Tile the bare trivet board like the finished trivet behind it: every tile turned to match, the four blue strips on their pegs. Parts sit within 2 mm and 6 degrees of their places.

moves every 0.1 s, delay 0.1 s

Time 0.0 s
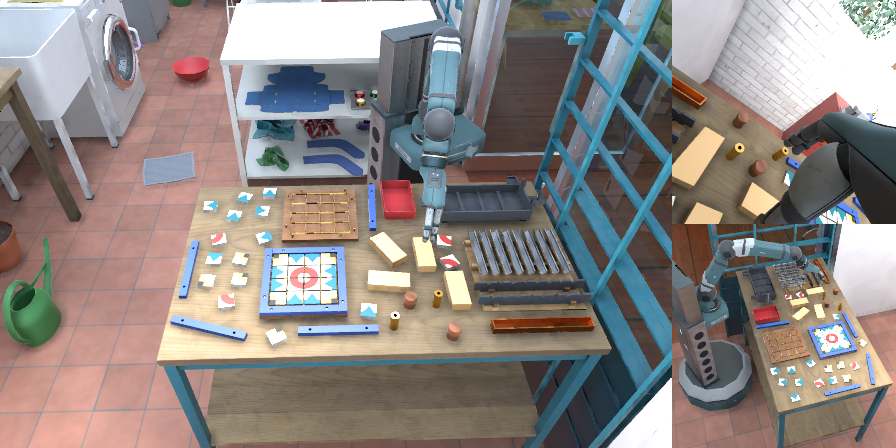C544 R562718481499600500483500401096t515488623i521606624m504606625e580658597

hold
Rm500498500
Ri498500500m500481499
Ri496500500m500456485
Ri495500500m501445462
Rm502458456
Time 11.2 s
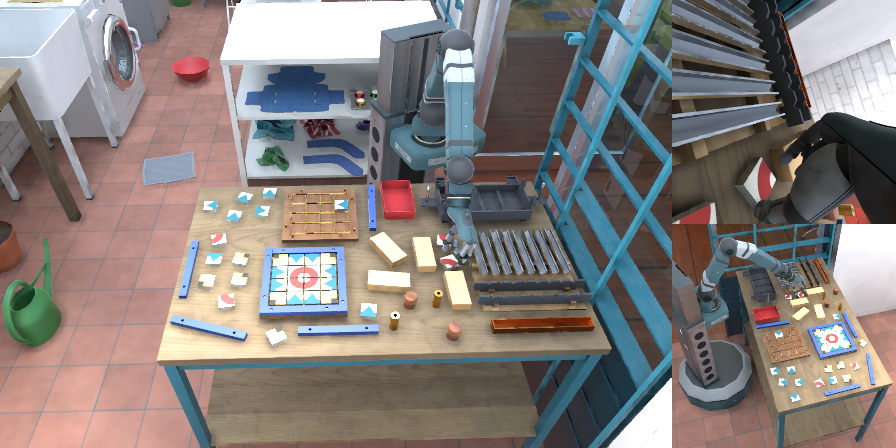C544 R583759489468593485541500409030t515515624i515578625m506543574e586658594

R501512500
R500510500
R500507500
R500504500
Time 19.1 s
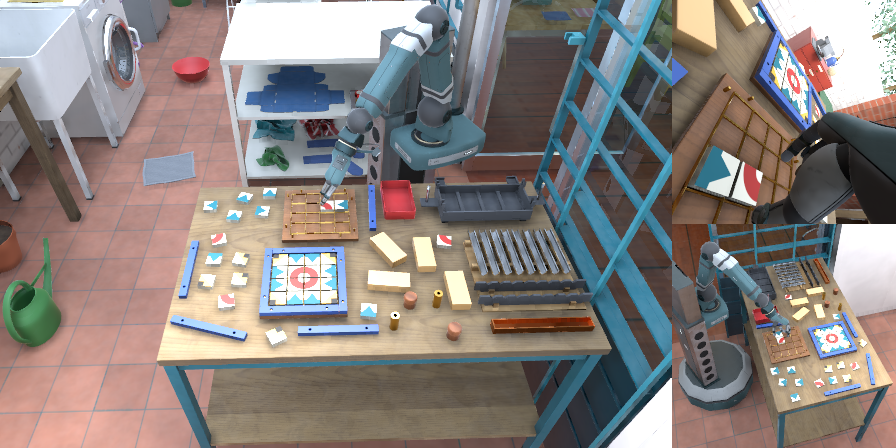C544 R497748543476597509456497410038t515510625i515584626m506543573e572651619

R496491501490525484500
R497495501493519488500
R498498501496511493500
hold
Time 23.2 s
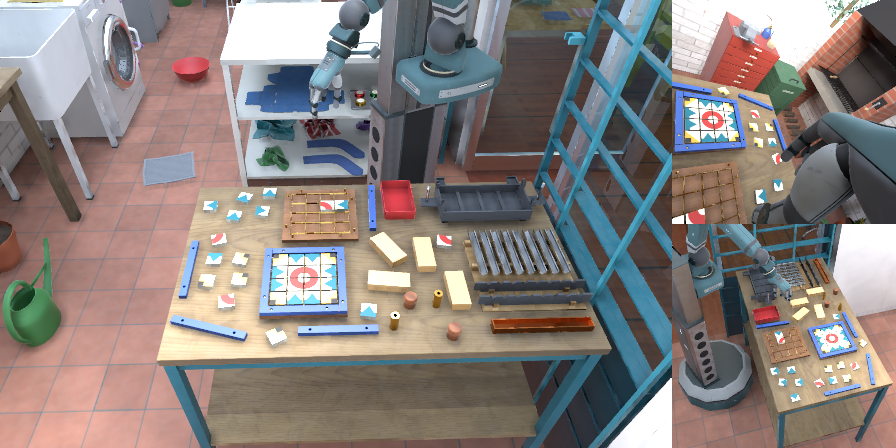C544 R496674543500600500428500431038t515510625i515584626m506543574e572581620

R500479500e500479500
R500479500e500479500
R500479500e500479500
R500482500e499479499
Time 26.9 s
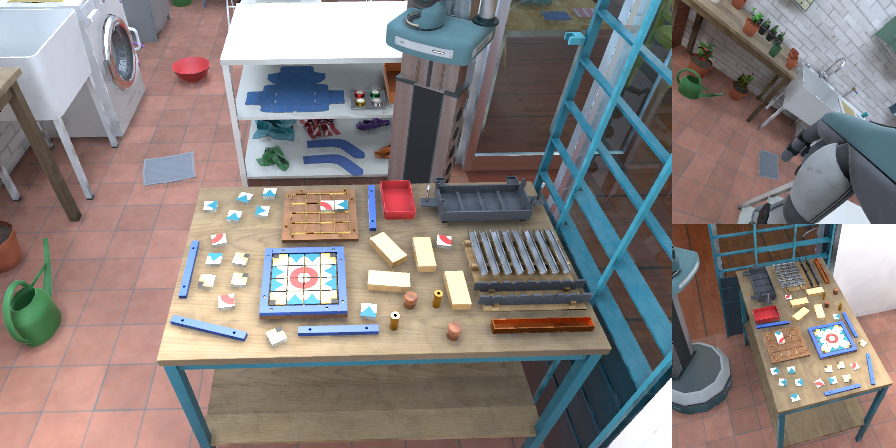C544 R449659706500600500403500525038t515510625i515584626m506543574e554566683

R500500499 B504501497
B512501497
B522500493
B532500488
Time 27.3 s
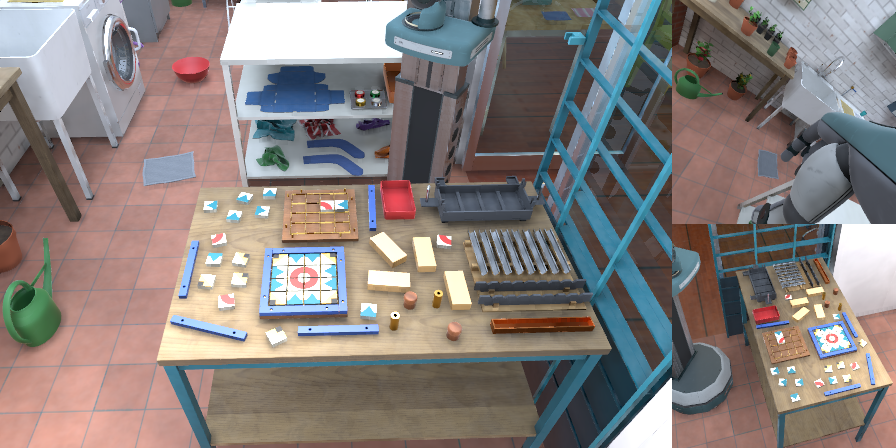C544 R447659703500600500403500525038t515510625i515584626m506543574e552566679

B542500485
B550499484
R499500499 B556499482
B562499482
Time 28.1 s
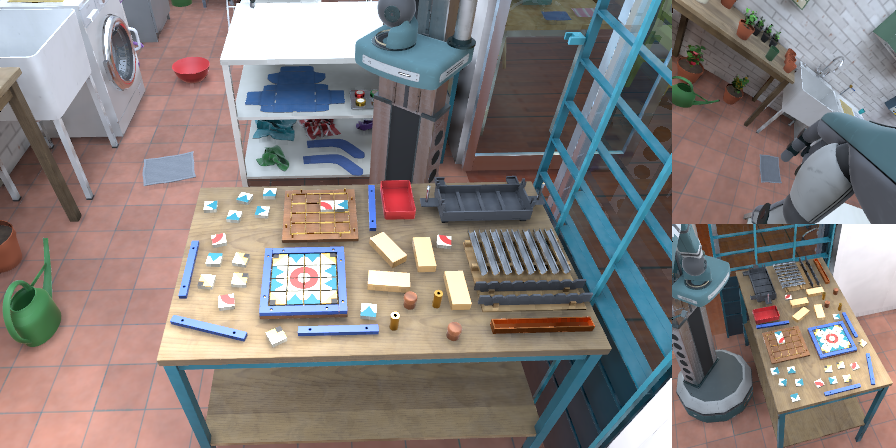C544 R422659677500600500406500533038t515510625i515584626m506543574e527566648

B568498484
B565499484
B560499486
B554499487
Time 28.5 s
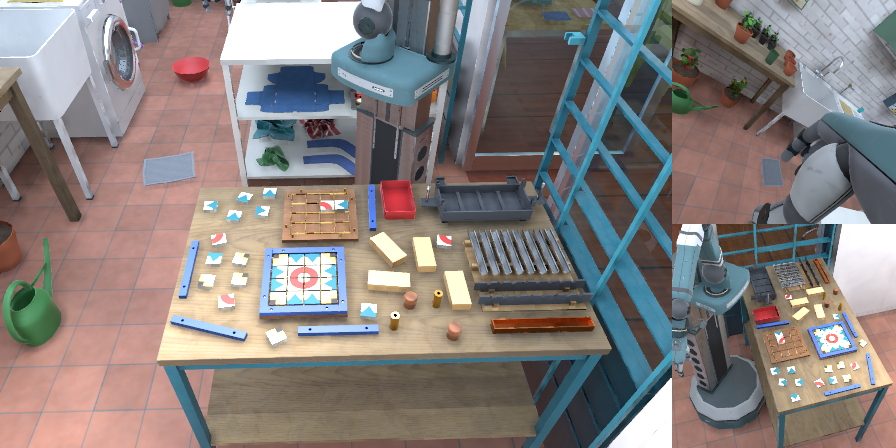C544 R406659661500600500407500538038t515510625i515584626m506543574e508566627

B546499489
B538499492
B529499494
B519499496
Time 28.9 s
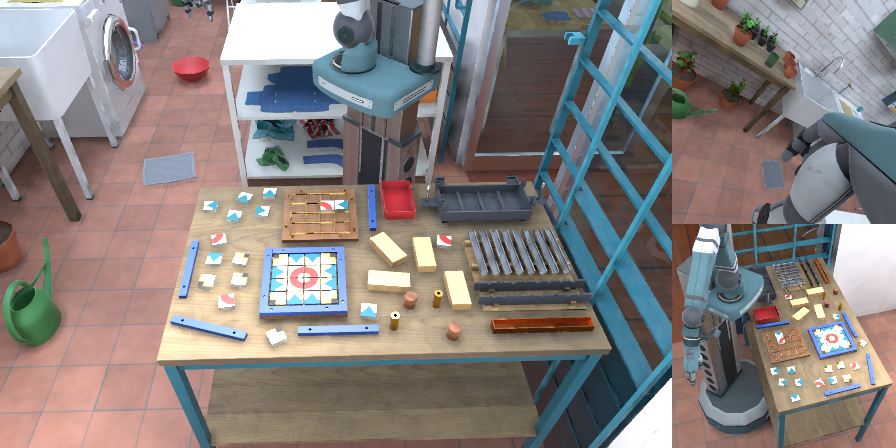C544 R393659651500600500409500541038t515510625i515584626m506543574e493566611

B509499499
hold
hold
hold
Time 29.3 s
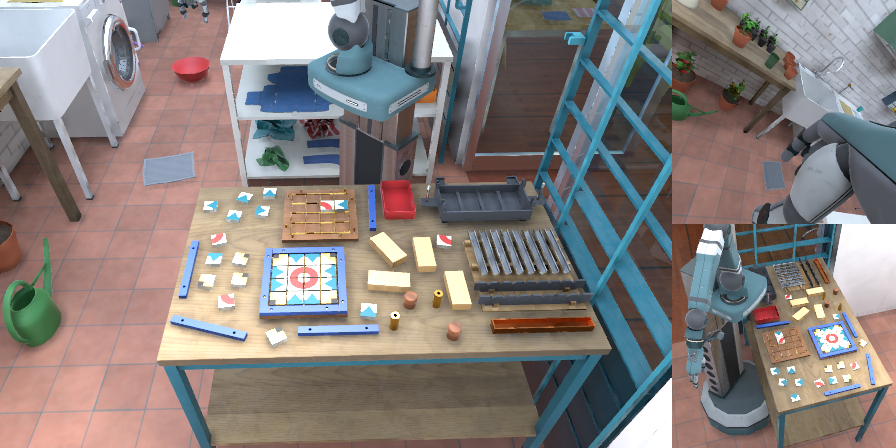C544 R392659651500600500409500541038t515510625i515584626m506543574e491566610

hold
hold
hold
R502503484501495500500
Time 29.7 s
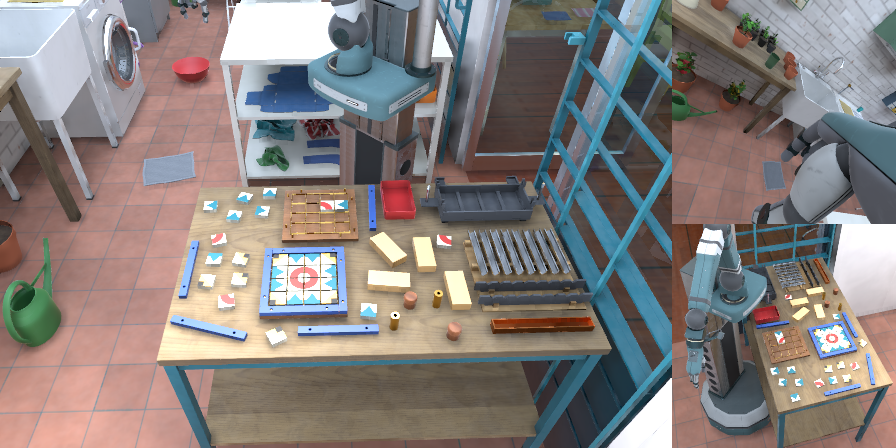C544 R392659650500600500409500541038t515510625i515584626m506543574e491566610

R503507466503490500500
R505514450504485500500
R506520441504482500500
R506524438504481500500
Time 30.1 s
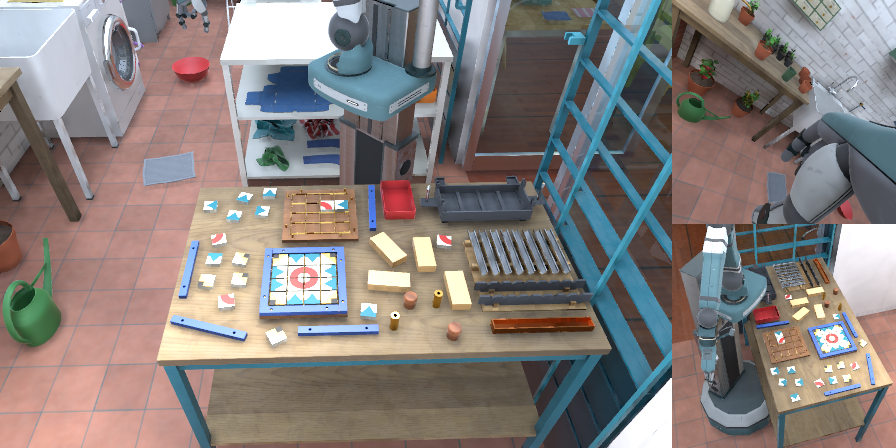C544 R394665632500600505403498522038t515510625i515584626m506543574e495565606

R505526437504480500500
R505526436504480500500
R506527435504479501500
R506528435504479501500
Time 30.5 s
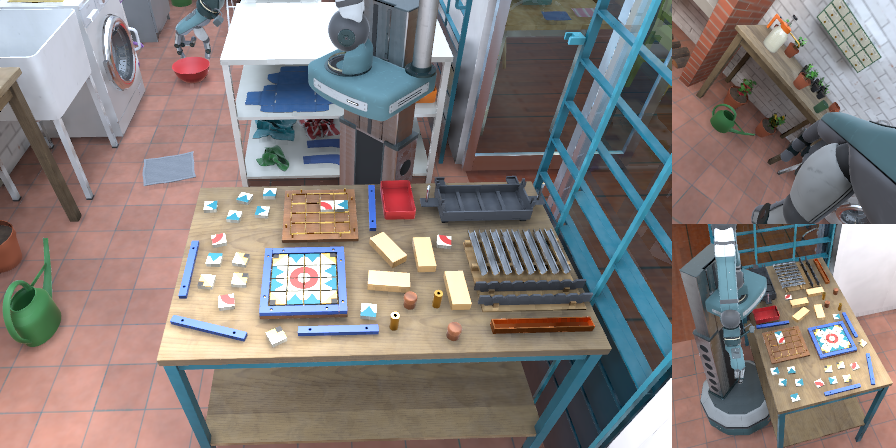C544 R397674611497599511400498497038t515510625i515584626m506543574e494565603

R507528435504479501500
R506528435503479501500
R507529435503479502500
R507529435503479502500
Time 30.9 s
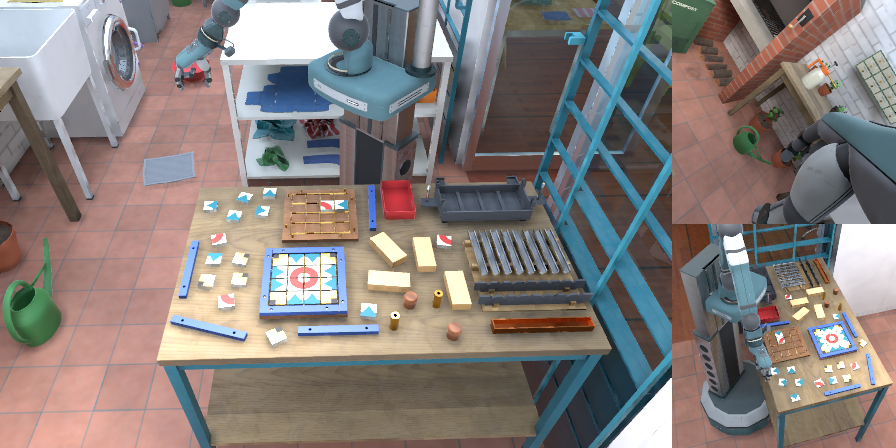C544 R400686586491598516406497467038t515510625i515584626m506543574e488566598

R508529436504479502500
R508530436503479503500
R508530436503480503500
R508530436503480503500
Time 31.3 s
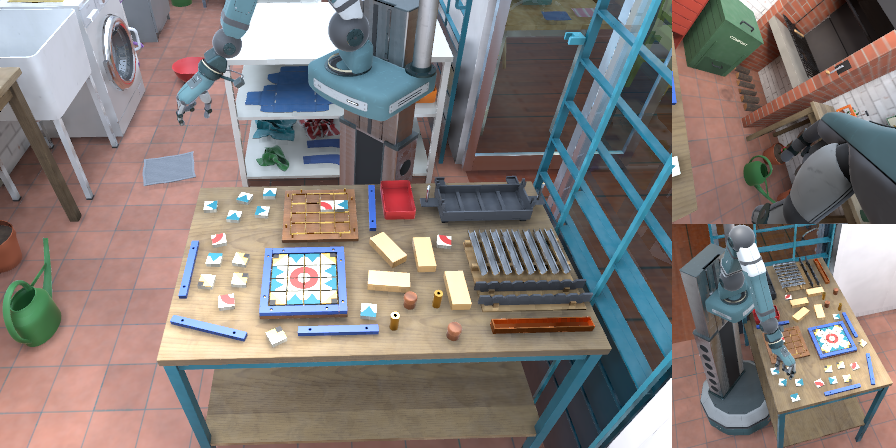C544 R403699558482597517422497437038t515510625i515584626m506543574e474573586

R509530436503480503500
R509530436503481503500
R509530437502482504500
R508531438502482504500
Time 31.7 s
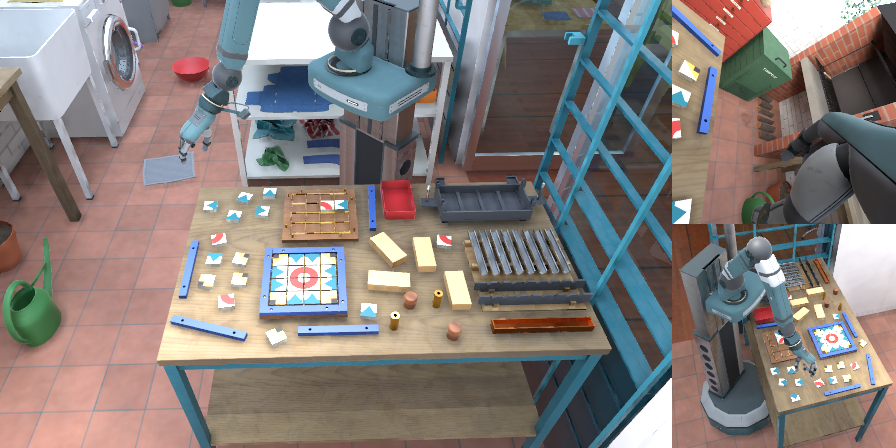C544 R406712533473595516443497418038t515510625i515584626m506543574e466582571

R509532438502483504500
R509531439502484504500
R509531439502484504500
R509532440502485504500
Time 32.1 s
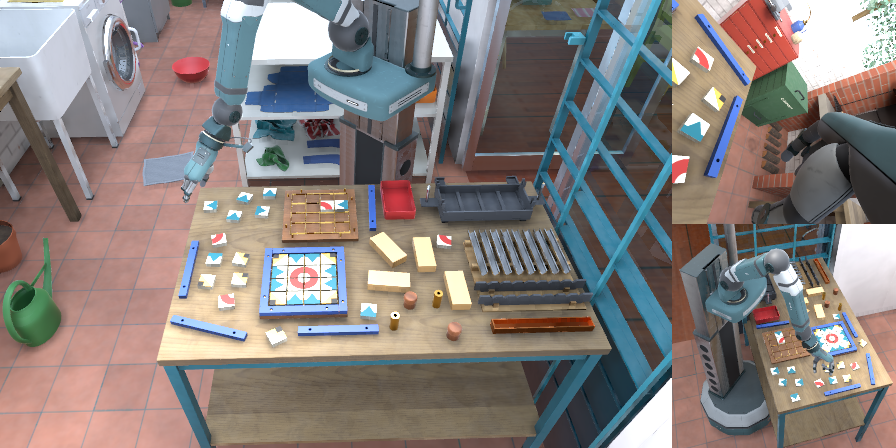C544 R408725508464592512464498407038t515510625i515584626m506543574e462596555

R509533441502485504500
R508534441502486505500
R508533444501487505500
R507530454500490504500
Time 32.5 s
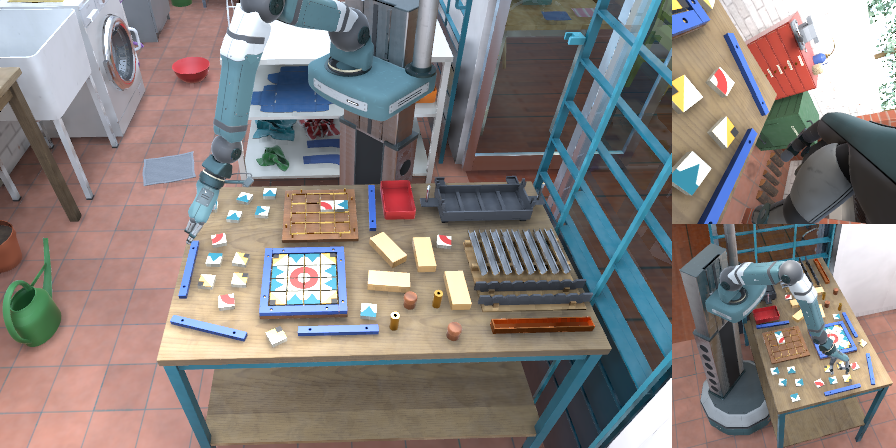C544 R411739484456590507484500401038t515510625i515584626m506543574e462612541

R506525466500493502500
R504515481500496501500
hold
R501501499
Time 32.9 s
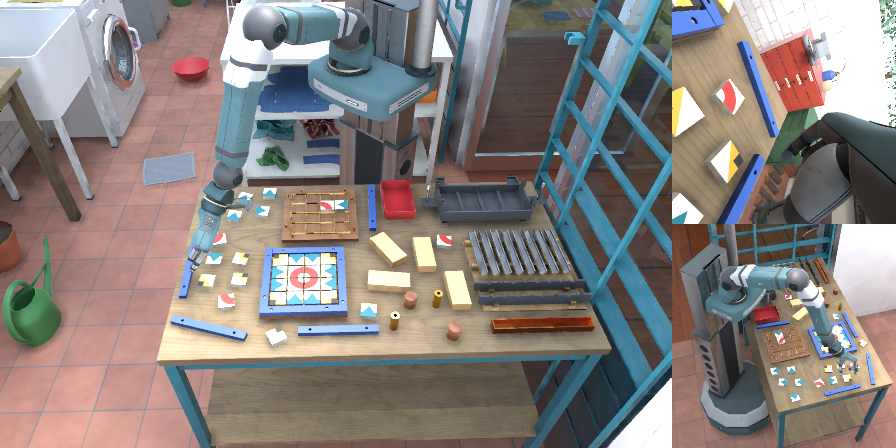C544 R413745475454589505490500400038t515510625i515584626m506543574e463620536

hold
R501502499
R504513496500499500500
R507526493500498500500
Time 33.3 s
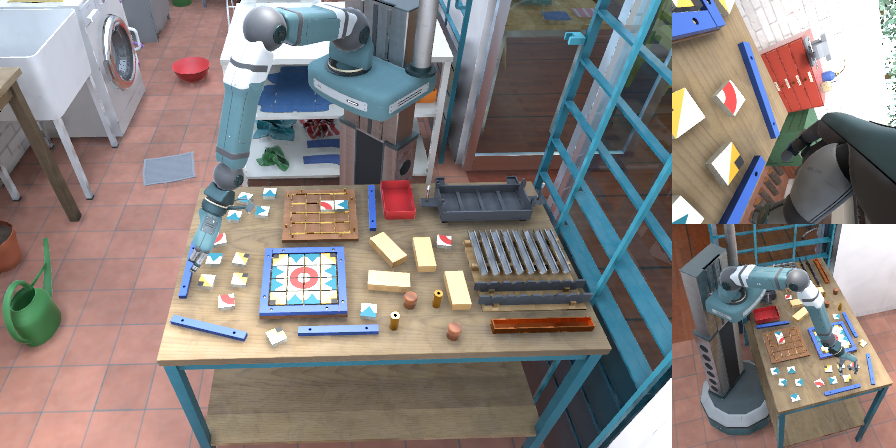C544 R413746475454589504491500400038t515510625i515584626m506543574e463621536

R509532491500498500500
R509529492500498500500
R506517495
hold
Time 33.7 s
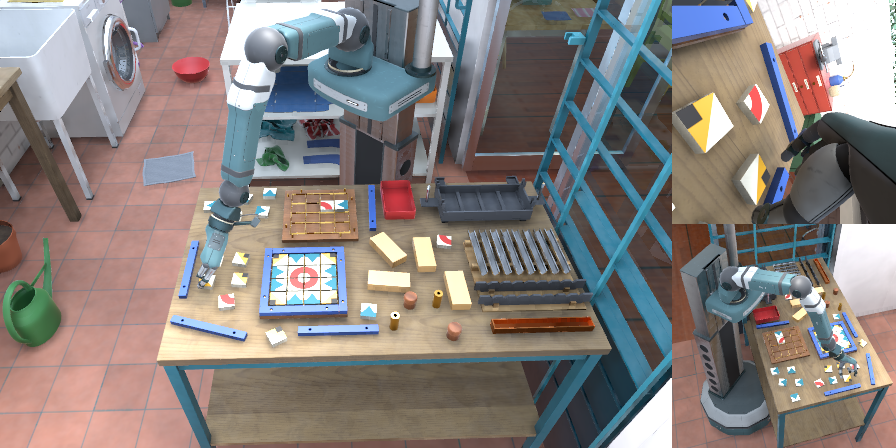C544 R417759471454589503494500400038t515510625i515584626m506543574e463632532

hold
hold
R500505500t500504500i500496500
R500510501500501499500
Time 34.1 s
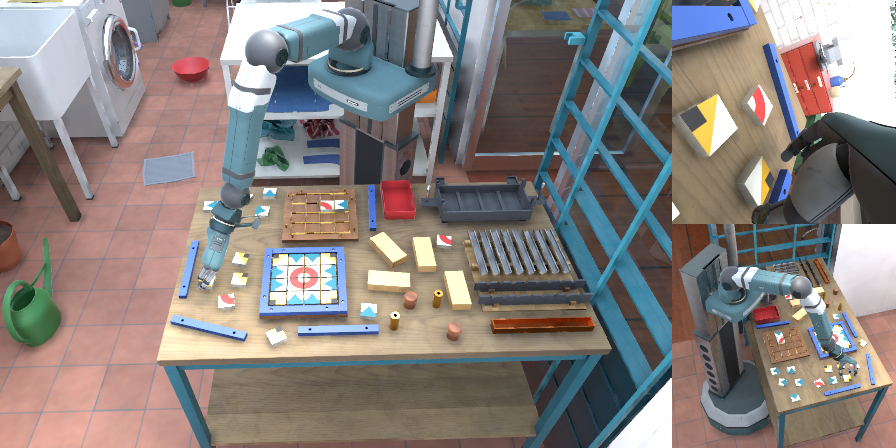C544 R417759471454589503494500400038t515510625i515584626m506543574e463632532

R499512501t500504500i500496500
R499510500t500504500i500495500
R500507500i500495500
R500504500t500503500i500495500
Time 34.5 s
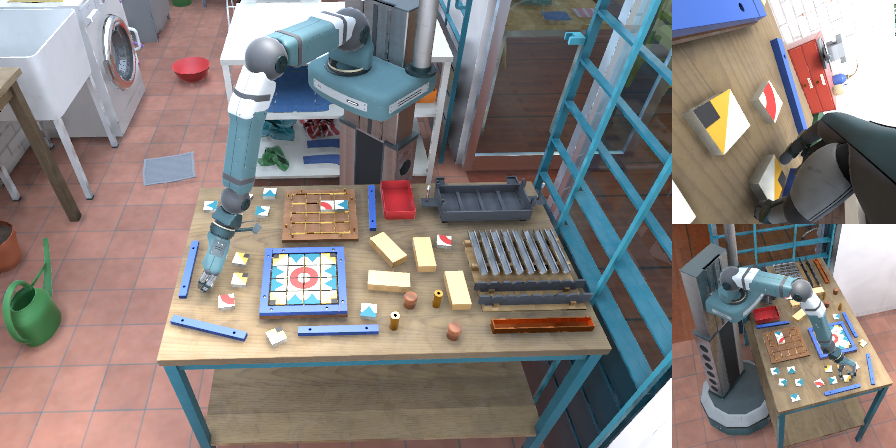C544 R416764471455589504493500400029t515516625i515577626m506543574e462637532

Rt500504500i500494500
Rt500504500i500494500
Rt500504500i500494500
R500500500499502498500t500500499i500498500
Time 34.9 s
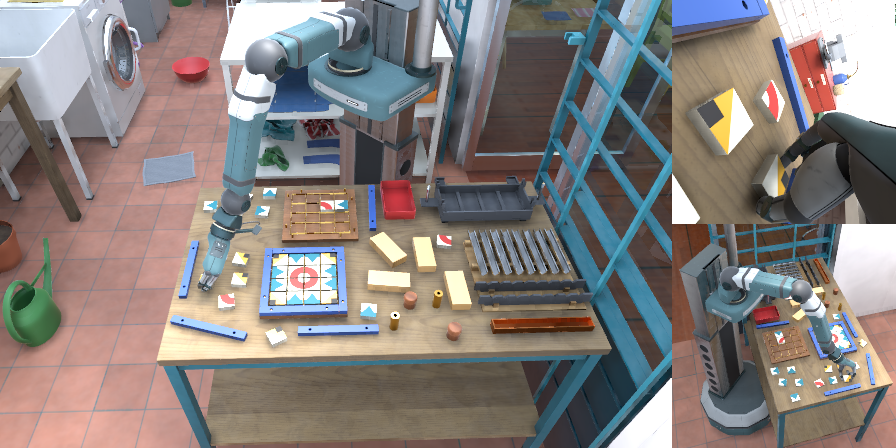C544 R416764471454589503493500400024t515519625i515571626m506543574e462637531

R499500500498509491500t500504499i500495499
R497499499497517484500t501507499i501493498m500500497
R496499499496522481500
R496499500495522483500t501508499i501493499m500500497
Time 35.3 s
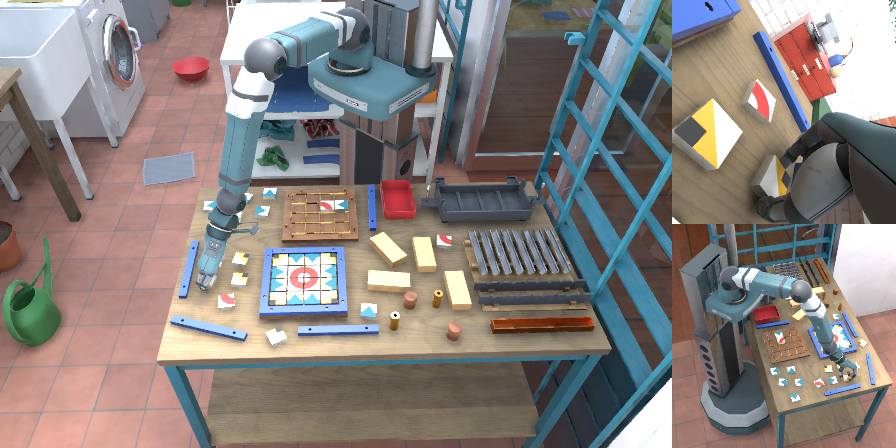C544 R416764471470595507476500403023t515519624i516570625m507543572e462637532

R498499501496514490500i500493499m500500497
R501497501m500500497
R507488505500499500500m500500497
R514479511501497501500
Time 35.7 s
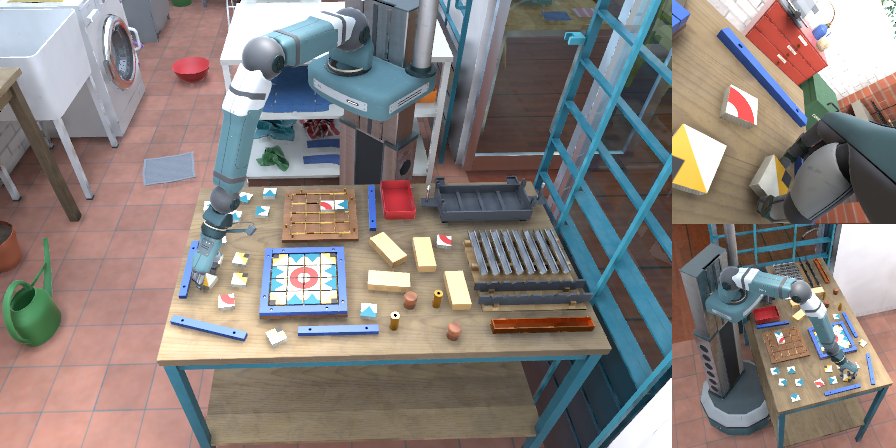C544 R417763472483598507460500408022t515520624i515570626m507543568e461637533

R528478523501495502500m500500497
R542483534501493503500
R549487539501491504500
R549490540502491504500t500507499m500501499
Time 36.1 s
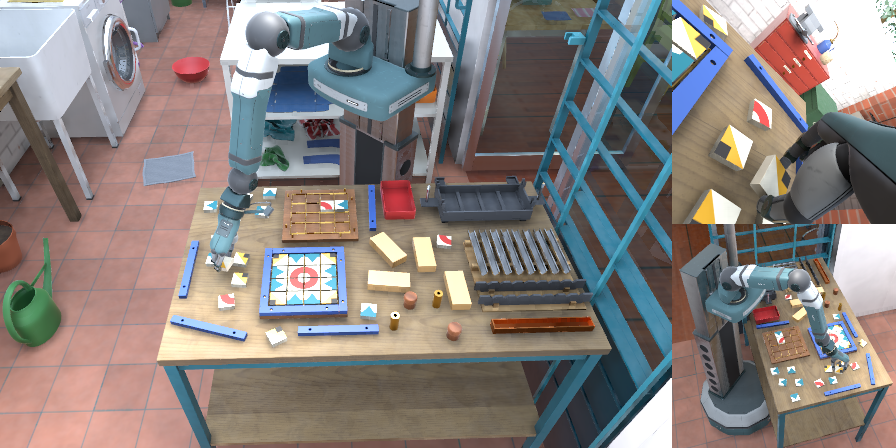C544 R432754485478597506469499405022t515520624i515570626m507543565e466620534

R549493539502490504500
R549495539501490504500
R550497540501489504500
R550499540502489504500
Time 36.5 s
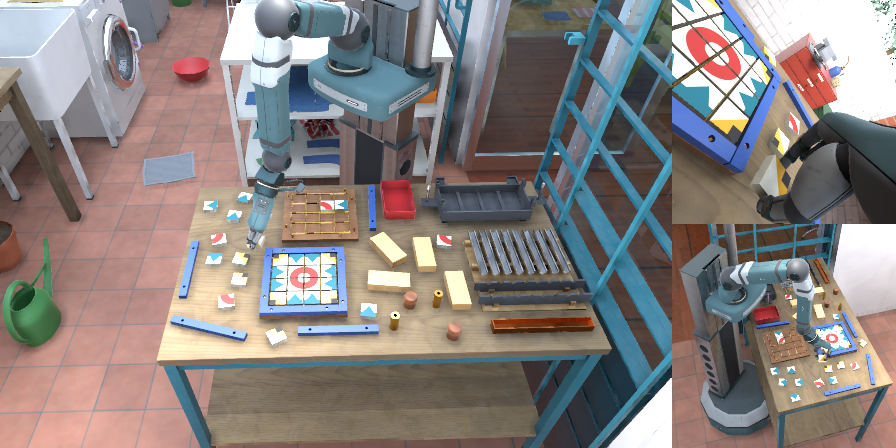C544 R453752502471595504484499401023t515519624i515570626m507544565e472613534

R550501540501488504500
R547503538501488504500
R538508531501490503500
R528511522501493502500
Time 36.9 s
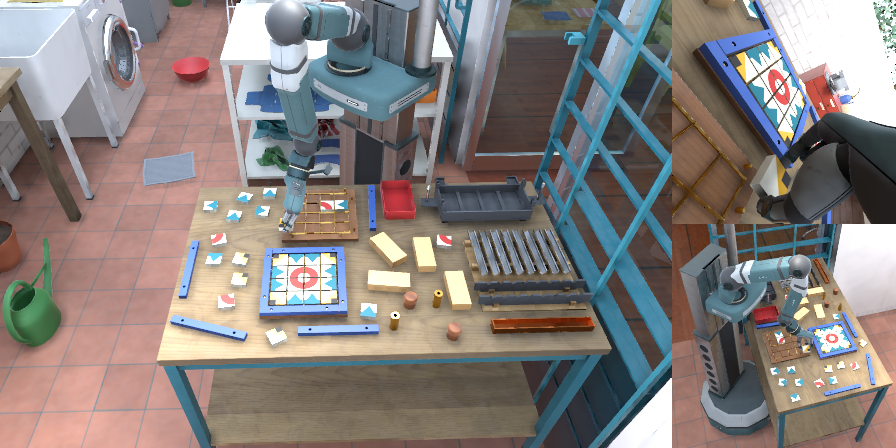C544 R470752516465594500499499400023t515519624i515570626m507544565e477614530

R515508511500496501500
hold
hold
R500500500
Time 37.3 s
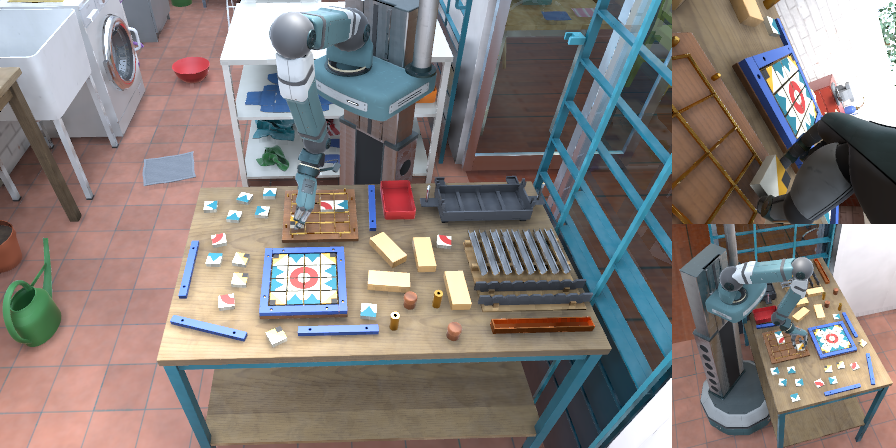C544 R475755520464593498504500400023t515519624i515570626m507544565e479620527

hold
R501502500501499500500
R501504500501498501500
R500506500
R500507500
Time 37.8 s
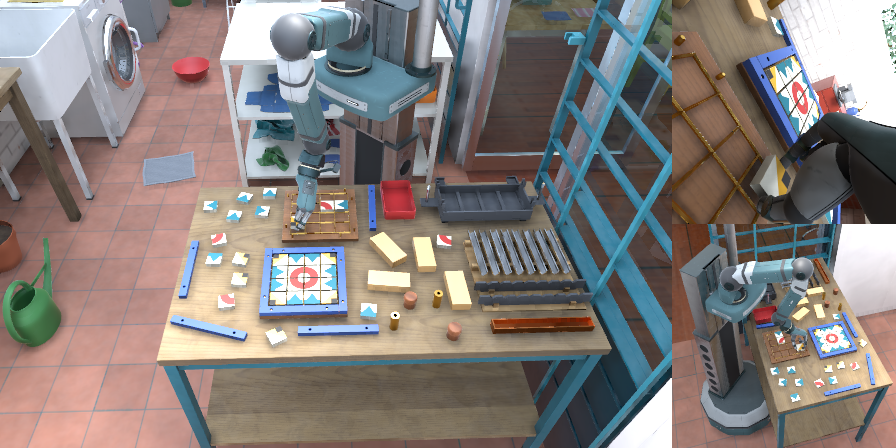C544 R475757520463593498505500400023t515519624i515570626m507544565e479622526

R500507500
R500507500
hold
R500502500
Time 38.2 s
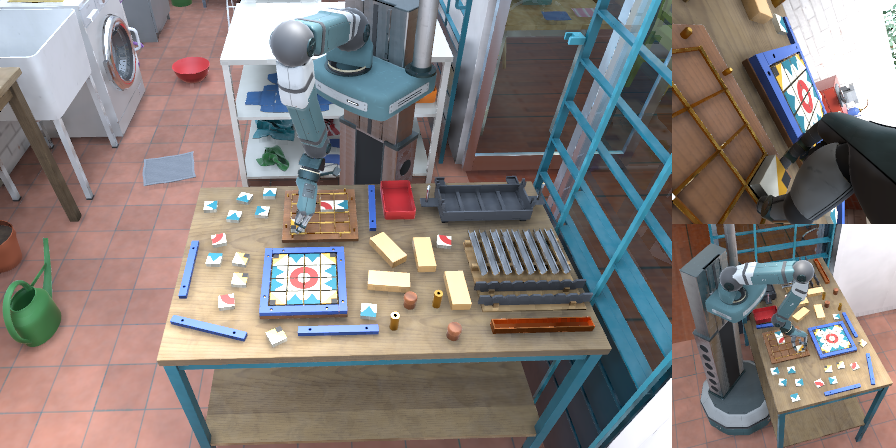C544 R475759520463593498505500400023t515519624i515570626m507544565e479624525

hold
hold
Rt499505499i501494499
R500501500t500502500i501498500
Rt500499500i500501500
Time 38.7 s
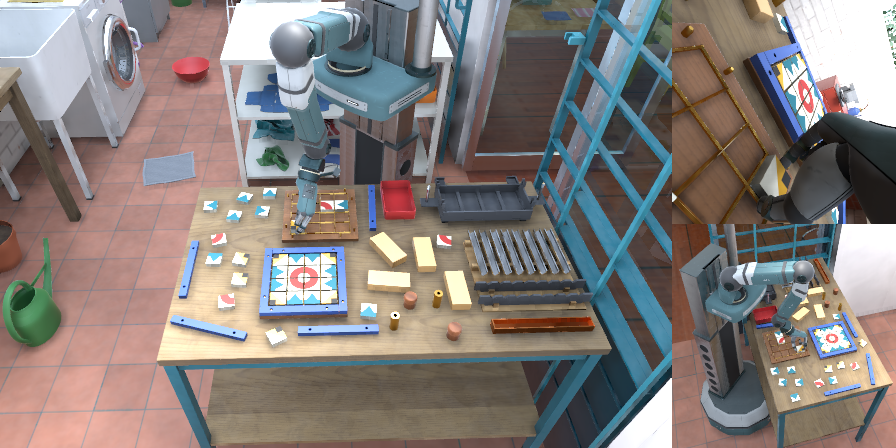C544 R475760520463593498505500400023t515519624i515570626m507544565e479625525

R500499500t501497500i500503500
R500494500t500495500i499505500
R499488499t500494500i500508500m500499504
R492485488500502499500t500498500i500506500m500500506
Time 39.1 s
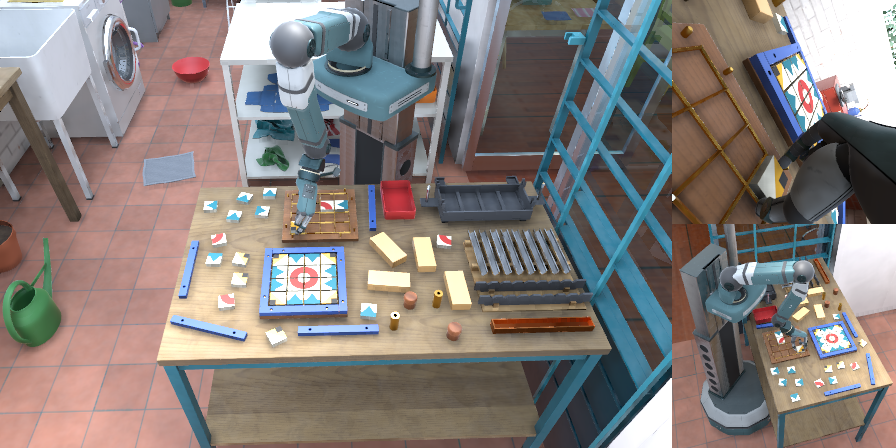C544 R475758520463593498505501400029t515515624i515574626m507544565e479622526

R483484474499503498500t500501500i500503500m500499507
R473487459499505498500m500500505
R466492449500506497500m500500504
R463495444500507496500
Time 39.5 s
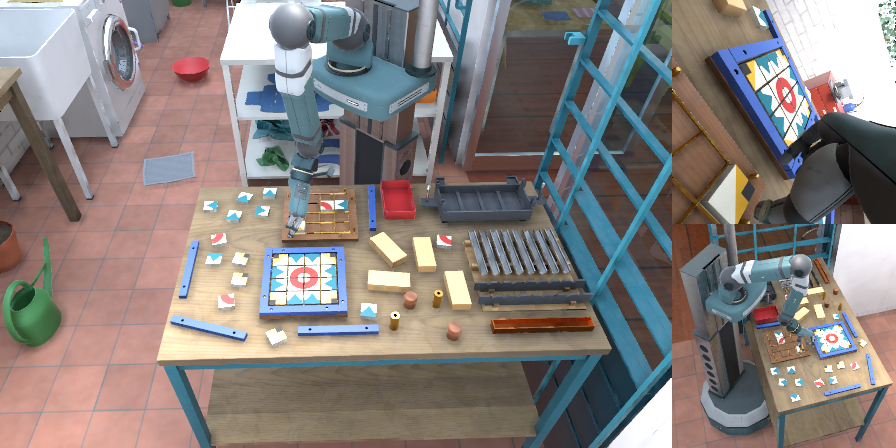C544 R467753507465594500500500400031t515515624i515579626m507543572e478613530

R462497443499507496500
R462498443499506497500
R462500444499506497500
R463501444499506496500
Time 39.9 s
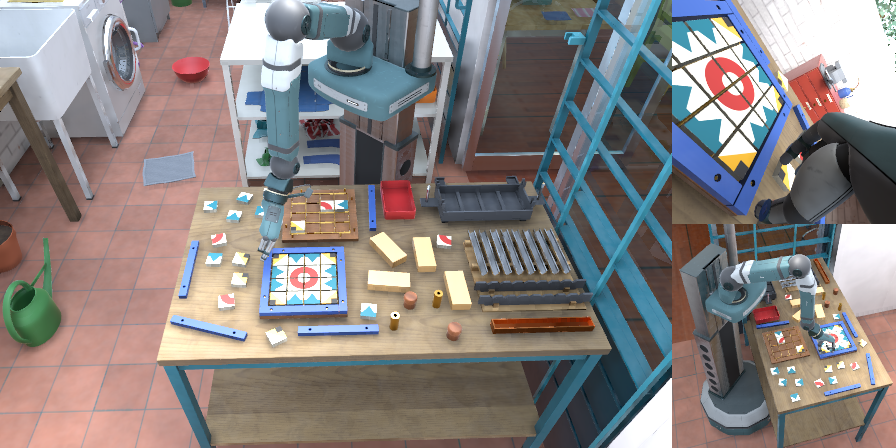C544 R451752483471596503490500400031t515515624i515579626m507544574e475616530

R463502443499505497500
R463503443499505497500
R463505443499505497500
R463507444499505497500
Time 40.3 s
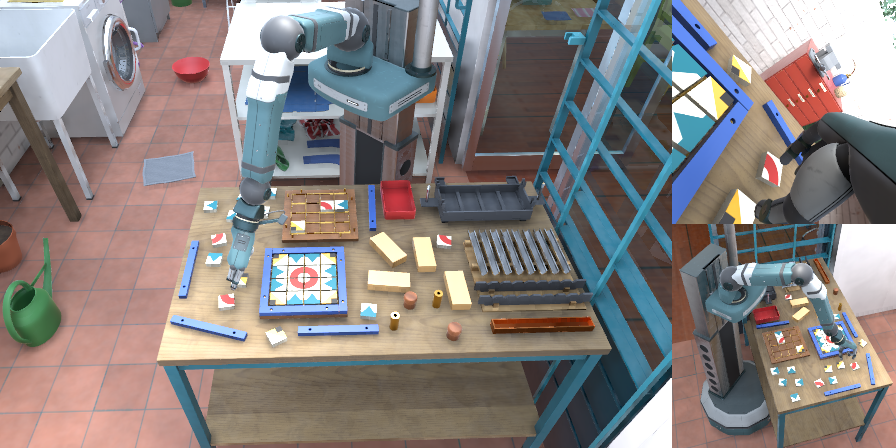C544 R436753459476597505482500402031t515515624i515579626m507544574e472629527

R465510446499505497500
R471512456498504498500
R479514468498503499500
R489510483
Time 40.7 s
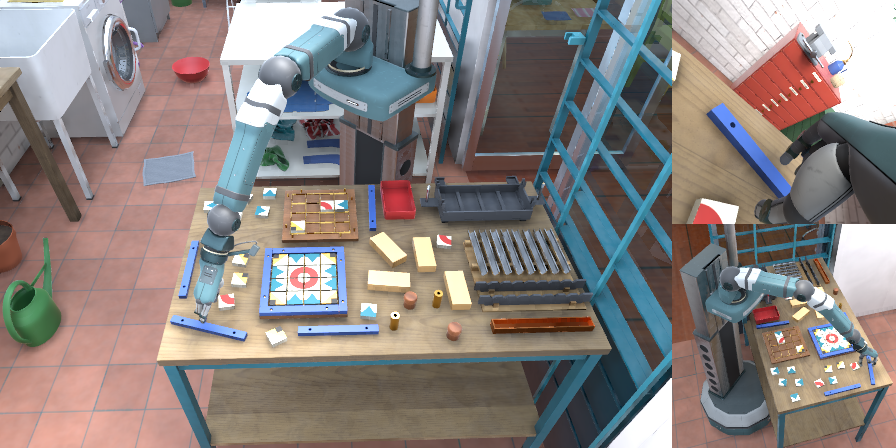C544 R423757438481598506476501403031t515515624i515579626m507544574e470654526

hold
R501501499499500500500
hold
hold
